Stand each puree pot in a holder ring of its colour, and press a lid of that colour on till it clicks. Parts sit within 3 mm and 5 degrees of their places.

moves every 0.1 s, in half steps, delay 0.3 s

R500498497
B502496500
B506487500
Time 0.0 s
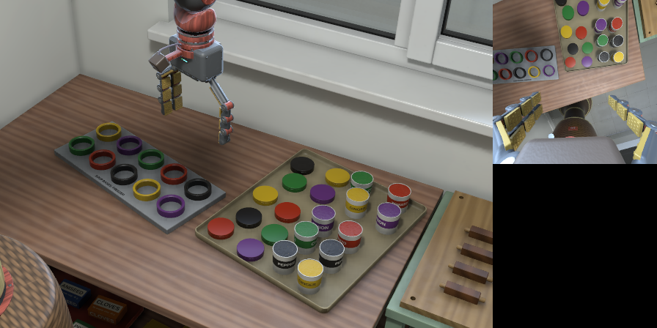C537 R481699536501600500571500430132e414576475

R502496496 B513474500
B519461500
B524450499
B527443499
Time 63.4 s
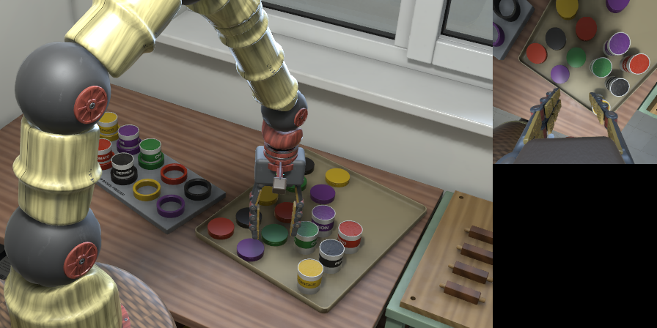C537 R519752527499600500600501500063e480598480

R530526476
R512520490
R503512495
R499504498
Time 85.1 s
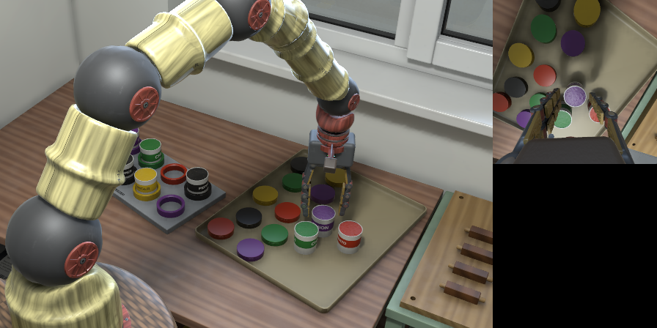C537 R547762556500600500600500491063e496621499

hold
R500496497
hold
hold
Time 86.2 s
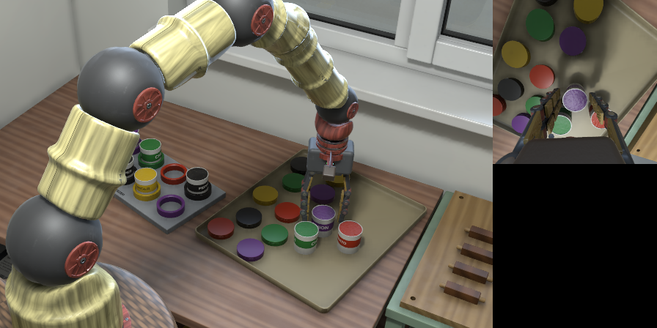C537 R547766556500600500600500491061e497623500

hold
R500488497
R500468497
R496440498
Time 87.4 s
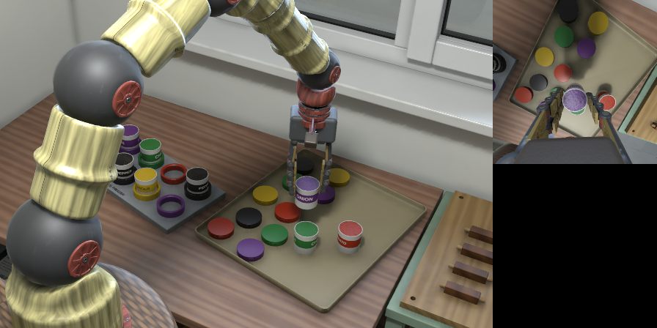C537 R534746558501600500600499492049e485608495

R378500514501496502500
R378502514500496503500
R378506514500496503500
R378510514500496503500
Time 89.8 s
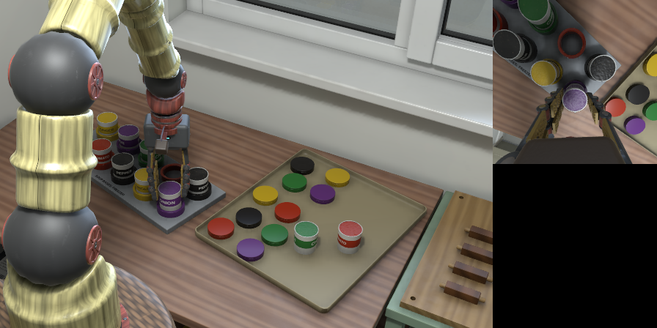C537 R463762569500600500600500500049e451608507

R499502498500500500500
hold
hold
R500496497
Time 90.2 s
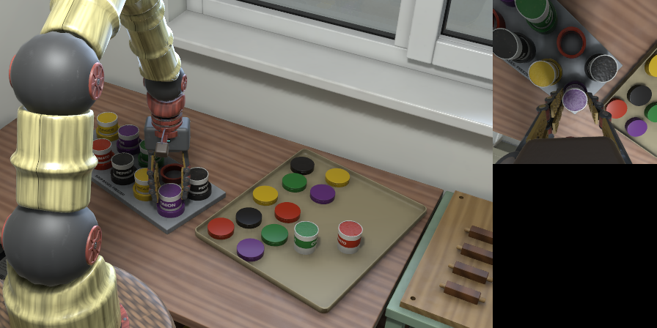C537 R463763569500600500600500500049e451609508

hold
hold
hold
hold
hold
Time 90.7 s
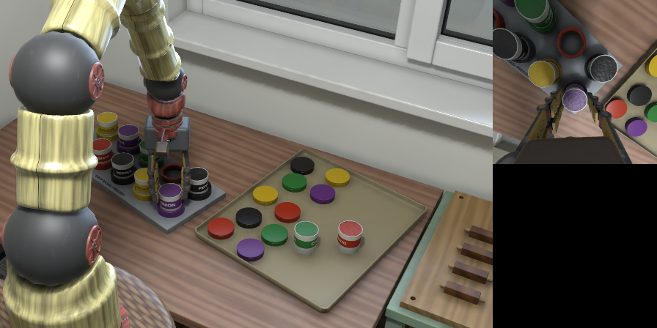C537 R463763569500600500600500500049e451609508

hold
hold
R500496497500500500514
hold
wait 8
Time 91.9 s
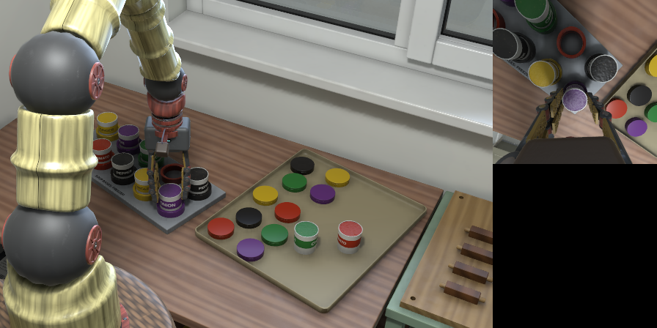C537 R463763569500600500600500500052e451609508

R500492497
R497480497
R505462496
R524444491
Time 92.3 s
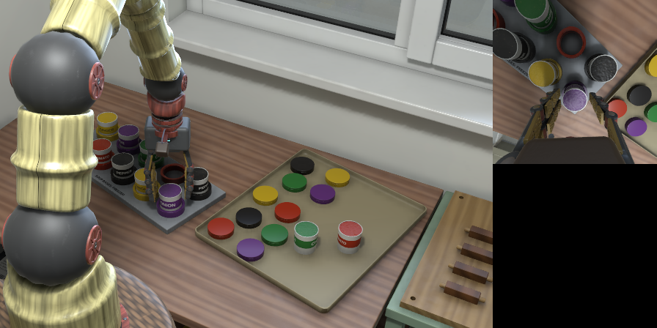C537 R463763569500600500600500500063e451609508

R553436486
R582448478
R604466473
R614482470
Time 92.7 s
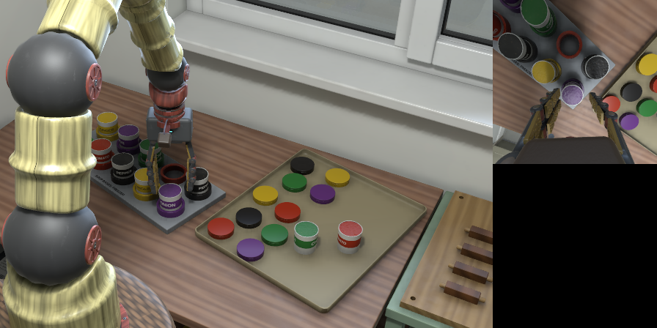C537 R465756568500600500600500500063e451605505

R614488470
R614494470
R616498469
R616500469
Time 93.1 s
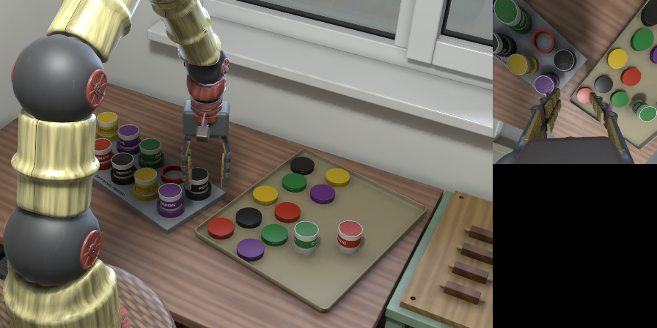C537 R486750563499600500600501500063e460601499

R616500469
R616500469
R616502469
R616504469
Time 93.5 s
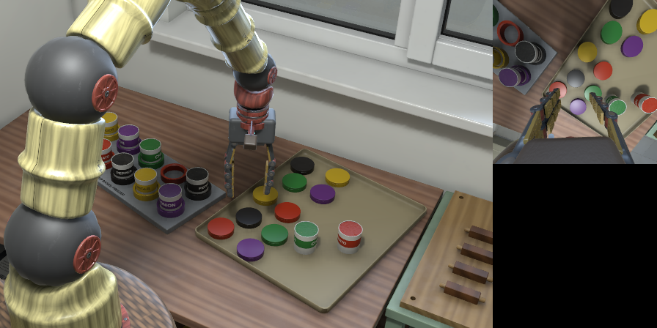C537 R509750557499600500600501500063e472603496

R614504470
R614506470
R610510471
R601518473
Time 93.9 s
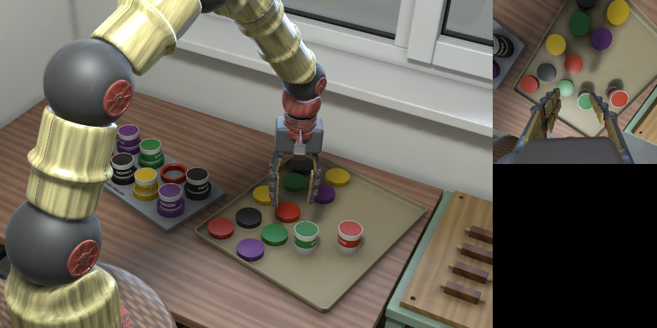C537 R532751551499600500600501500063e484607493

R584522476
R559526484
R534526488
R513520494
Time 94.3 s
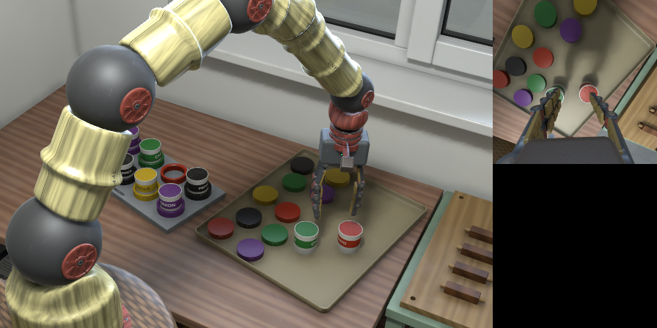C537 R554754545499600500600501500063e496613492

R503510497
R500502500
hold
R499498498
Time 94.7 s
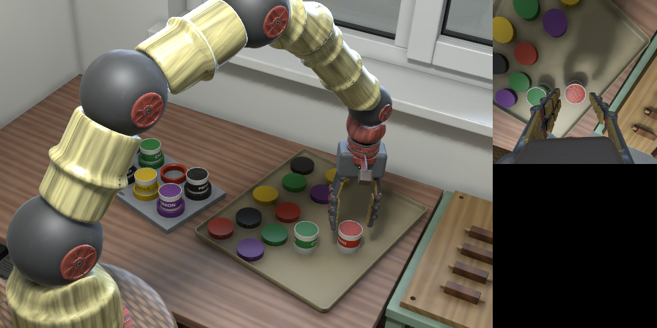C537 R560759543500600500600500500063e502619492

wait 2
R499502498
R499510498
R499520498
R499526496
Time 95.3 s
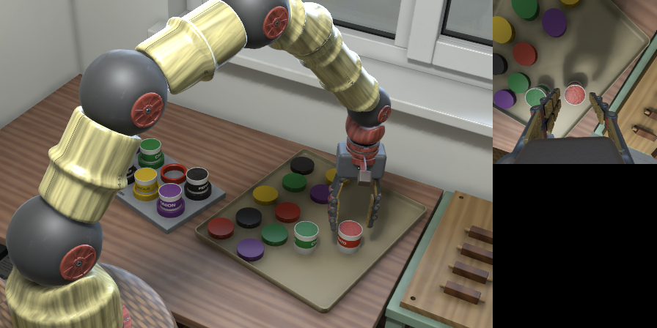C537 R560759543500600500600500500063e502619492

R499526496
R500518497
R499508498
R499502498
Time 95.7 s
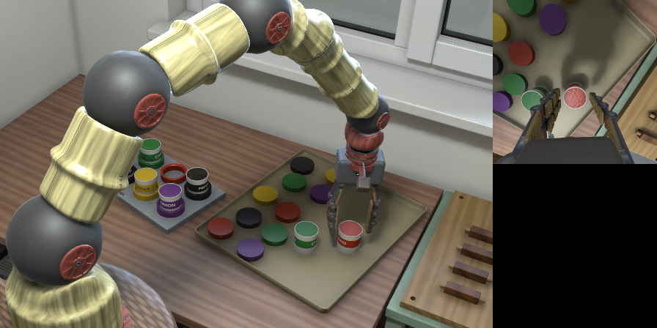C537 R560764543500600499600500500063e503622493

hold
hold
R499496498500500500483
hold
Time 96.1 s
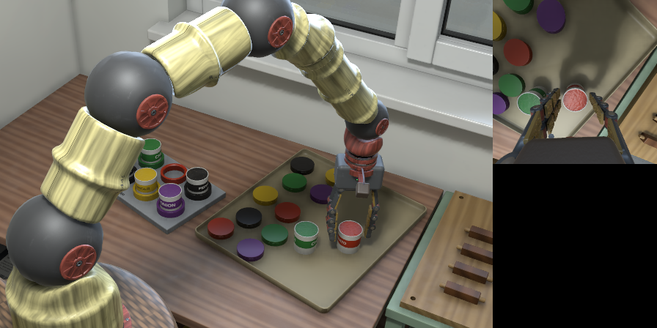C537 R560766543500600500600500500063e504623494

hold
hold
hold
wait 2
R499486498
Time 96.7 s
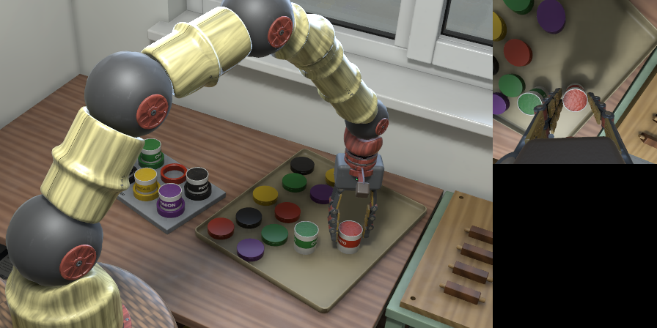C537 R560766543500600499600500500051e504624494

R496468498
R488442504
R473424511
R453418525
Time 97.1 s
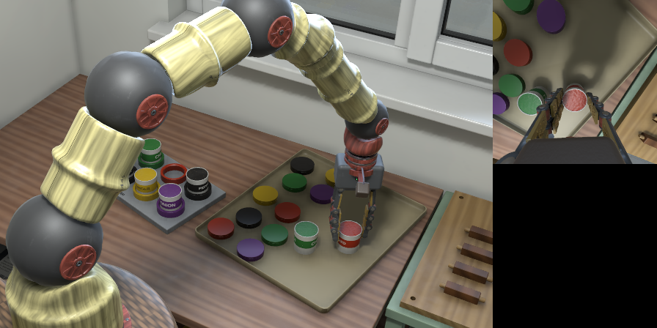C537 R560766543500600499600500500049e504623494

R431424535
R413440544
R405456548
R402470550
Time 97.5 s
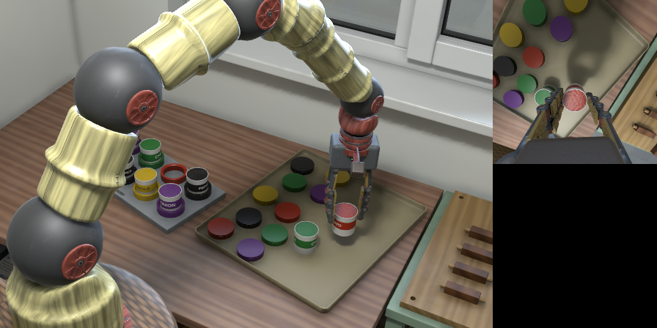C537 R557755545500600500600500500049e498614492

R400478552
R400484552
R399490550
R398490551
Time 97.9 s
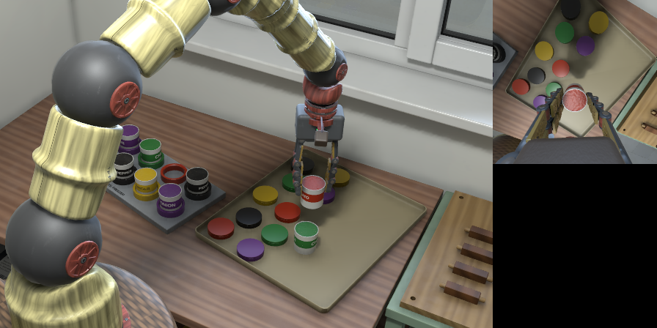C537 R540745554501600500600499500049e486607494

R398490551
R398490551
R400490552
R400490552
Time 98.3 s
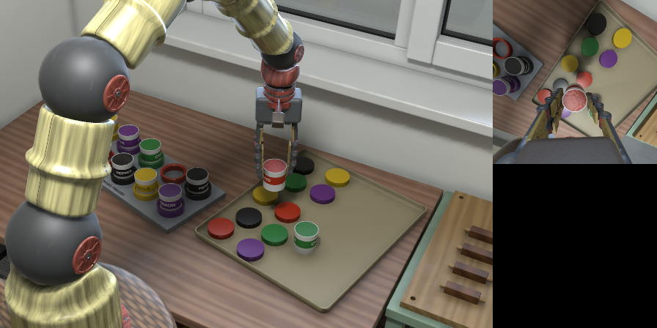C537 R517742567500600499600500500049e476605499

R400492552
R398496551
R398500551
R401510549
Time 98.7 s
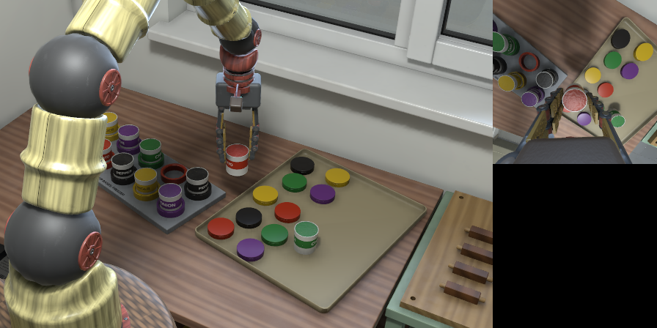C537 R497741578500600499600500500049e466605504

R404522549
R416536542
R432548534
R458552518
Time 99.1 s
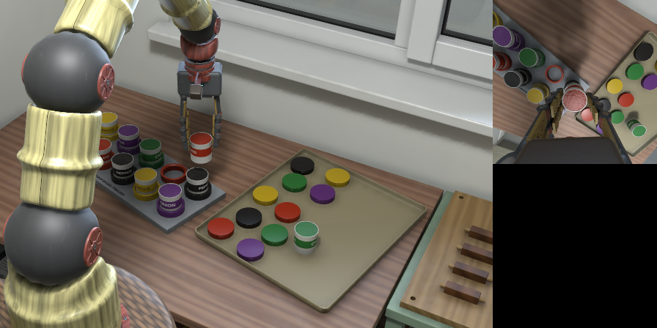C537 R479741588500600499600500500049e456607510

R481546508
R494532499
R499518498
hold
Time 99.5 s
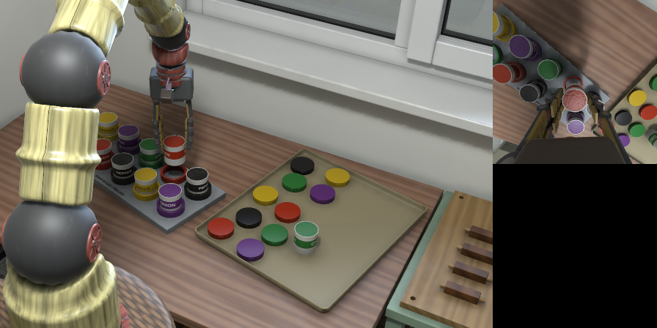C537 R462751597500600499600500500049e450615518

R500498497
R500496497
hold
hold
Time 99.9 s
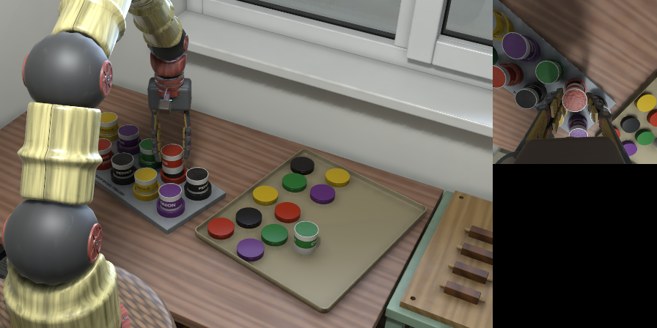C537 R462757598500600499600500500049e450618520

R502502499
R502512499
R502522499
R500526497
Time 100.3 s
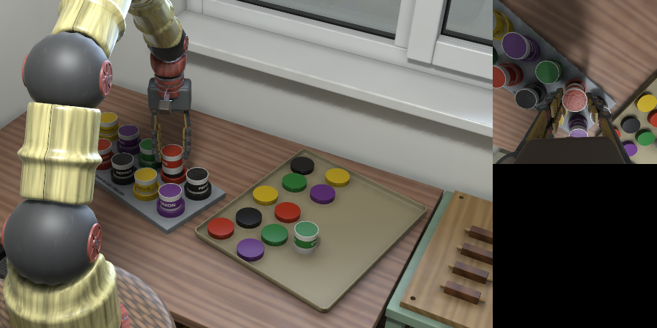C537 R462757598500600500600500500049e450618520

R500522497
R499516496
hold
hold
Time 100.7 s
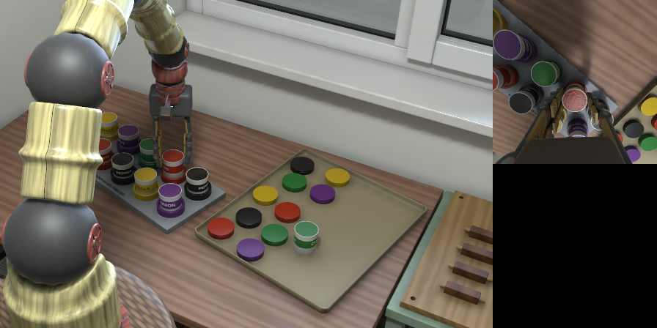C537 R462762598500600499600500500049e450621522

R500502497500500500514
hold
hold
hold
hold
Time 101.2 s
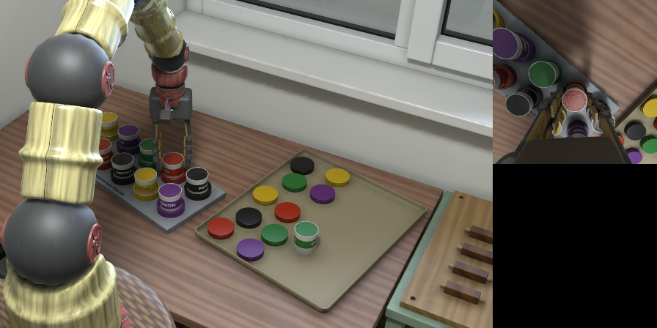C537 R462763598500600500600500500049e450622522

hold
R499494496
hold
R499492496
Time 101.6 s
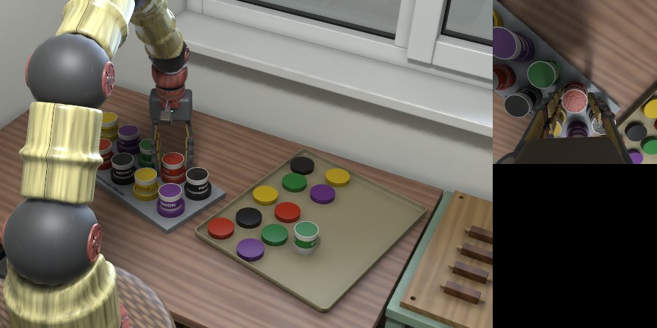C537 R462764598500600499600500500057e451623523

R500476497
R503456495
R520438484
R544434465
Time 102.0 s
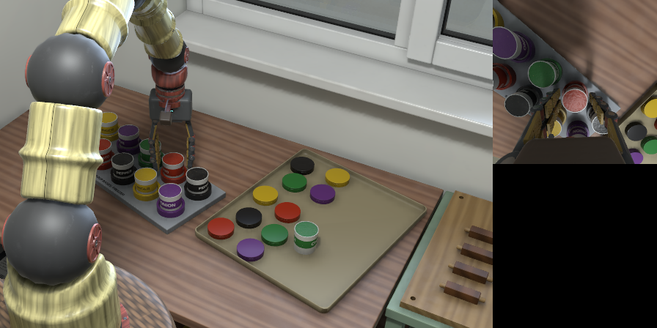C537 R462764598500600500600500500063e450622522

R573446447
R591464432
R599482426
R599490426
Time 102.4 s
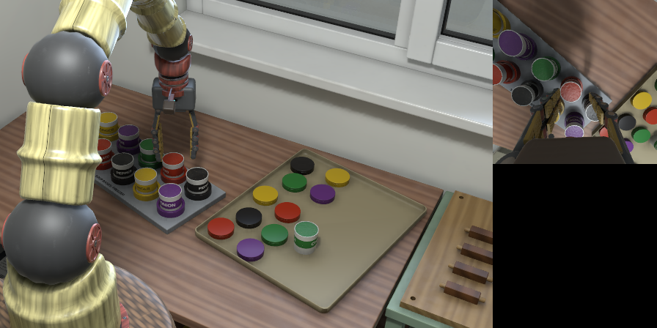C537 R466754595500600500600500500063e452615517

R599496426
R600498423
R601500424
R601500424
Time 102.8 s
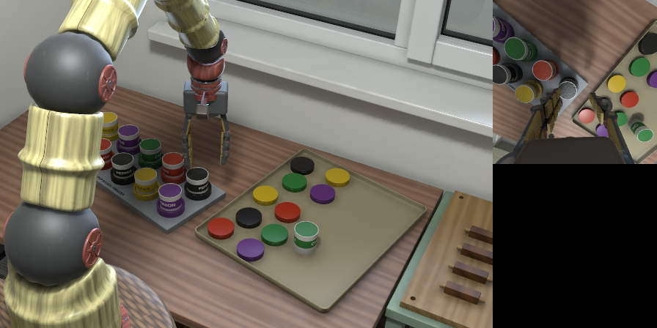C537 R484750581499600500600501500063e461608508

R601502424
R600502427
R599508426
R596512425
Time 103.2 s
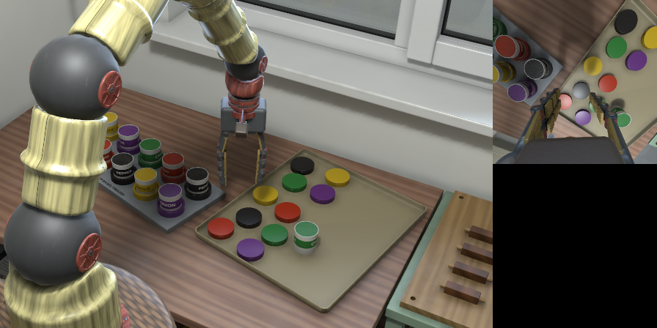C537 R504750566499600500600501500063e471606501

R589516431
R575520443
R554524459
R534526472
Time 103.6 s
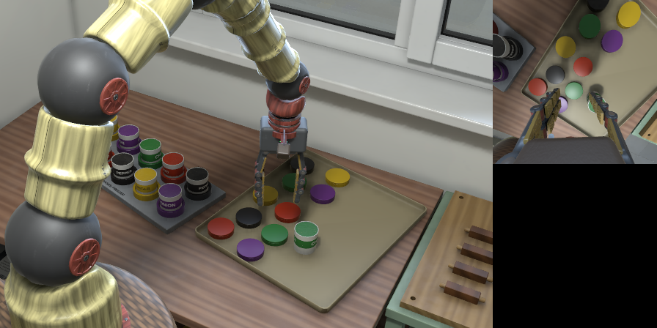C537 R522752553499600500600501500063e482606494

R516522487
R503514495
R499504498
hold
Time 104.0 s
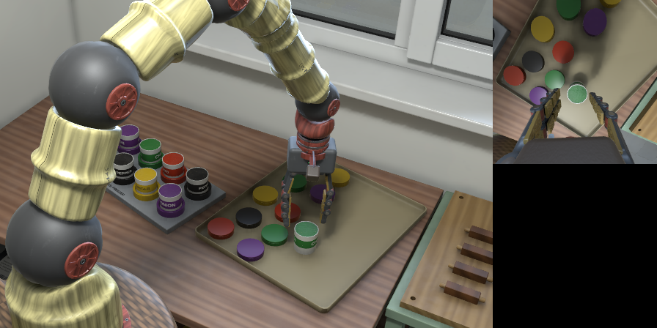C537 R536757542499600500600501500063e489610491

hold
R500506497
R500514497
R500524497
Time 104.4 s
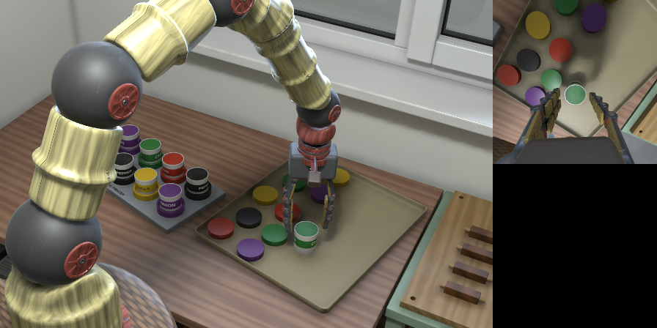C537 R537759542500600499600500500063e490611492

R500526497
R499524496
R500516497
hold
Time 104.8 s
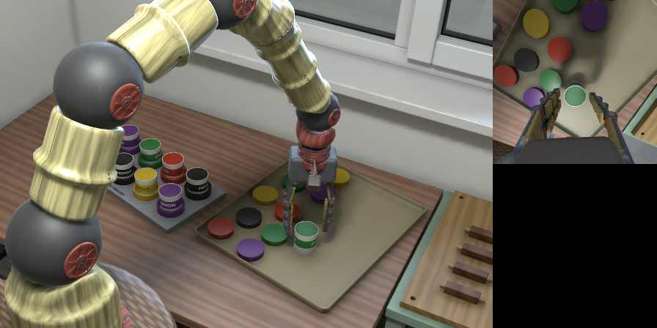C537 R537762542500600499600500500063e491613493

R499500498
hold
hold
hold
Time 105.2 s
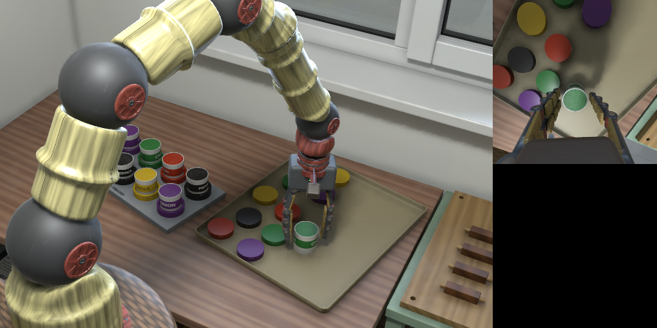C537 R537767542500600499600500500063e492615494

R500496497501500502483
hold
hold
hold
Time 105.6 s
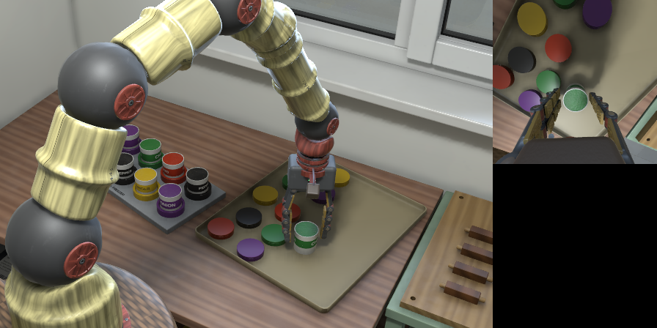C537 R537767542500600499600500500063e492615494

hold
hold
hold
hold
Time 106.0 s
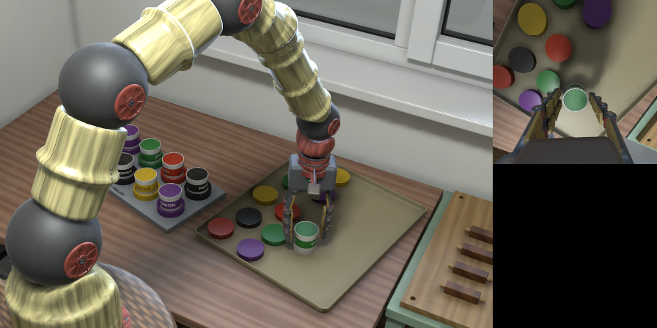C537 R537767542499600500600501500057e492615494

R499488498
R497470500
R485446507
R465430518
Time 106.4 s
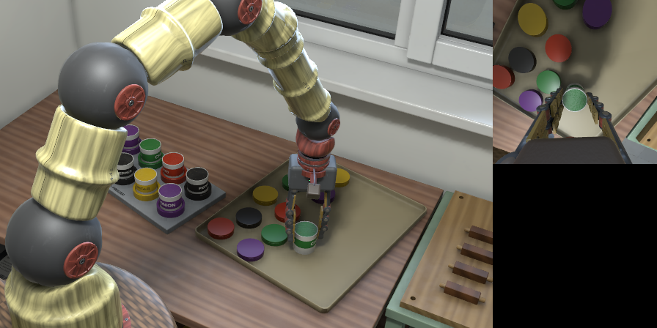C537 R537766542500600500600500500049e492615494

R441426532
R421436545
R406452552
R401466559500500500500
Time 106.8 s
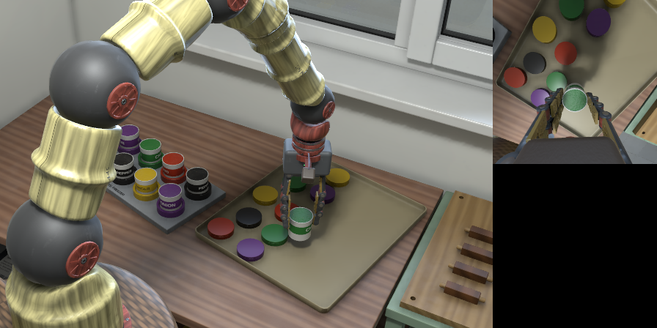C537 R534758544500600500600500500049e488610492

R398474559
R397482557
R397486557
R397488560
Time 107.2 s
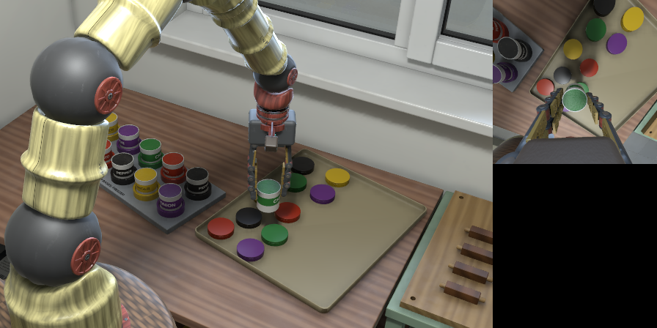C537 R514748556501600500600499500049e476603494

R397490560
R397490560
R395490558
R397488560
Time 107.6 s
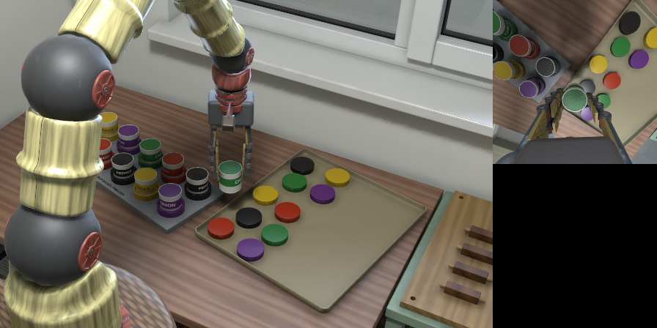C537 R493746569500600500600500500049e466602499

R398488559
R398488559
R397490557
R397488560
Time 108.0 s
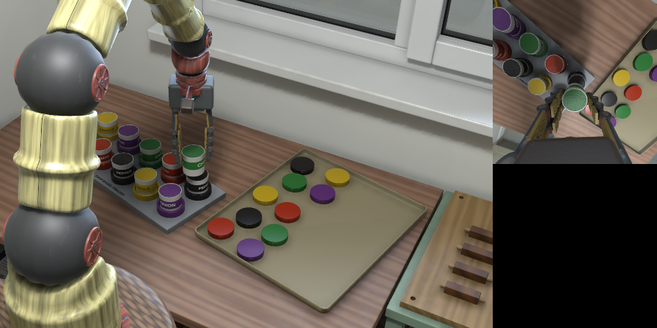C537 R475745580500600500600500500049e455604505

R397488560
R395488558
R397488560
R397490557
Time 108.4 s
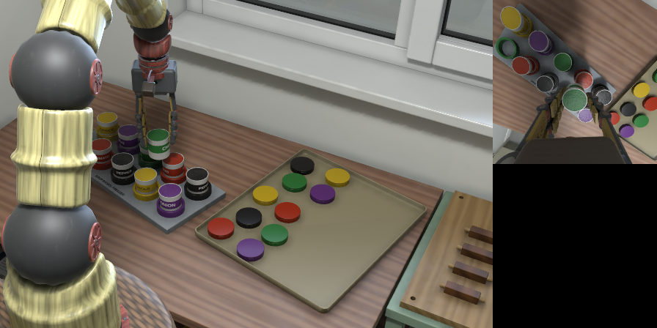C537 R452743594500600500600500500049e446607512

R398492559
R397496557
R398506559
R399518556500500500500
